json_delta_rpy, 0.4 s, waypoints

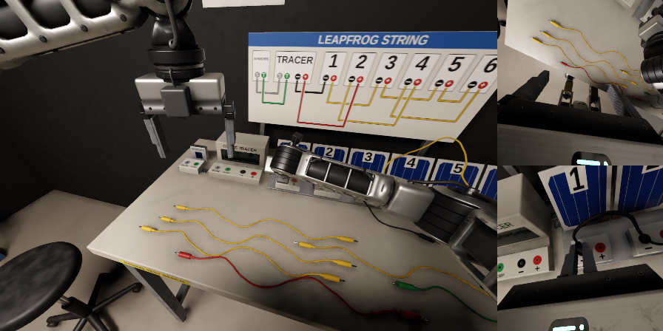R 585 -122 70, 69 -18 -70, -26 -97 0, 10. L 393 93 276, 0 0 -100, 0 -100 0, 110. Base. Head 0 37. Camera 127 0 440, 80 0 -60, 0 -100 0

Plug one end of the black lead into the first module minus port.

{"right": {"position": {"x": -1.7, "y": -0.1, "z": -18.5}, "rotation": {"roll": 0.0, "pitch": 1.0, "yaw": 0.0}, "grip": 0.00}, "left": {"position": {"x": 0.0, "y": 0.1, "z": 0.0}}}
